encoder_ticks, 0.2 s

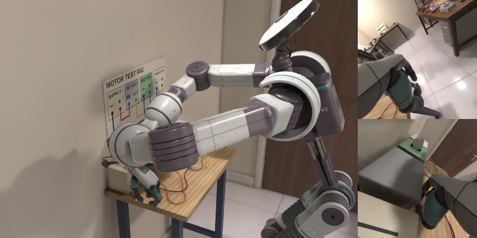R joints 111 -2 -115 81 -89 102 1, 634 111 35, 1 1 -100, -14 -99 -1, 0, tips 24 46 133, 28 70 135, 9 56 78. L joints 127 71 -124 109 -71 98 36, 477 449 113, 0 0 -100, 100 0 0, 12, tips 24 -35 133, 26 -81 135, 9 -54 93. Torso joints 463. Base. Camera -127 1365 931, 42 -82 -40, -89 -45 0
3315,2031,744,2965,1030,3207,2056,0,24,46,133,28,70,135,9,56,78,3491,2850,640,3293,1235,3160,2455,12,24,-35,133,26,-81,135,9,-54,93,463,0,0,2048

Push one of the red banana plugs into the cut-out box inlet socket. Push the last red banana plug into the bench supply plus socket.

3301,2031,760,2930,1021,3221,2047,0,27,62,125,31,52,123,9,55,79,3490,2848,639,3291,1236,3159,2454,12,24,-36,133,26,-81,135,9,-55,92,463,0,0,2048
